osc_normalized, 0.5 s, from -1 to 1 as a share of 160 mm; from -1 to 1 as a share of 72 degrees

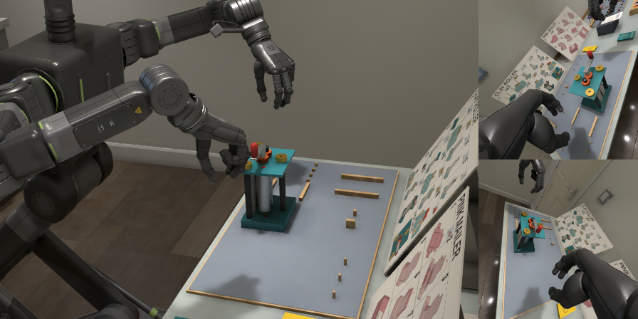R 481 -238 246, 0 0 -100, 65 76 0, 23, tips 15 28 124, 24 65 125, 6 65 125, -10 40 66, -21 39 60. L 459 158 235, 0 -1 -100, -84 55 0, 40, tips 15 -19 124, 24 -74 125, 6 -74 125, -10 -40 66, -22 -39 59. Base. Camera 895 -1253 821, -31 84 -45, 94 32 -6

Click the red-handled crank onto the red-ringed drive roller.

[0.000, 0.004, 0.001, 0.000, 0.000, 0.000, 0.53, 0.000, 0.000, 0.000, 0.000, 0.000, 0.000, 0.000, 0.000, 0.000, 0.000, 0.000, 0.000, 0.000, 0.000, 0.000, -0.062, 0.410, 0.026, -0.001, 0.003, -0.189, 0.17, 0.000, 0.000, 0.000, 0.000, 0.000, 0.000, 0.000, 0.000, 0.000, 0.000, 0.000, 0.000, 0.000, 0.000, 0.000, 0.000, 0.000, 0.000]
